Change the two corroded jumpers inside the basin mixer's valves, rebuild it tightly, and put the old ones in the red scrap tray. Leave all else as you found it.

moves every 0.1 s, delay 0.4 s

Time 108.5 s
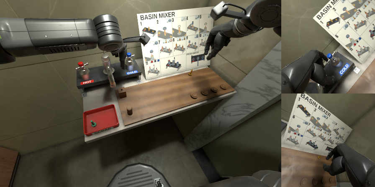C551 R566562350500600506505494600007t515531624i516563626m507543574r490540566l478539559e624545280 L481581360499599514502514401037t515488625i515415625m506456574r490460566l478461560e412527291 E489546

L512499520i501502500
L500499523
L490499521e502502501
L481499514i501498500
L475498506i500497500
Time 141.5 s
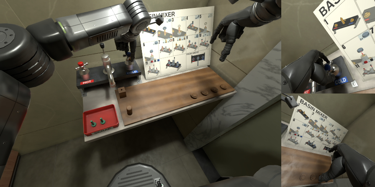C551 R568553345500600506505494600062t515494625i516599625m506543574r490540566l479539559e625539276 L486579372497600498546500411031t516485624i516421625m507457570r490459560l478460554e437535300 E489546

hold
hold
R498498498 L498499498
hold
hold
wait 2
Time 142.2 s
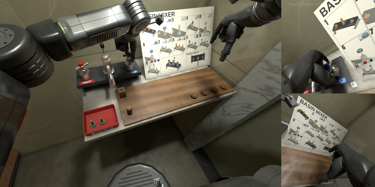C551 R568553345500600506505494600062t515494625i516599625m506543574r490540566l479539559e625539276 L486579372498600499546500411035t515488624i515419626m506456574r490460566l479461559e436535300 E489546

L501498495505500501500
L503498491509500502500
L505499491509500503500
L507501494507500503500
R499499499 L509501497504500502500
L511500498e510507502
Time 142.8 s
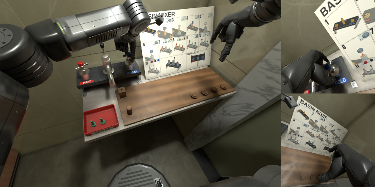C551 R567553345500600506505494600062t515494625i516599625m506543574r490540566l479539559e625539276 L486579371497600503546504411035t515488624i515419626m506456574r490460566l479461559e434535299 E489546

L513499496e512510503
L514499493
L513499486
L509499480
L501499478i500502499
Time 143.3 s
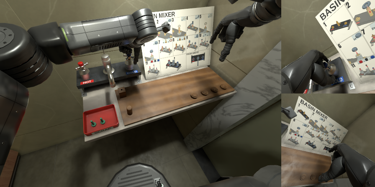C551 R567553345500600506505494600062t515494625i516599625m506543574r490540566l479539559e625539276 L491580370494599512545514412035t515488624i515419626m506456574r490460566l479461559e438537300 E489546

L493499479
L485499482
L480499488i500503500
L478499497i500503500
L478499506
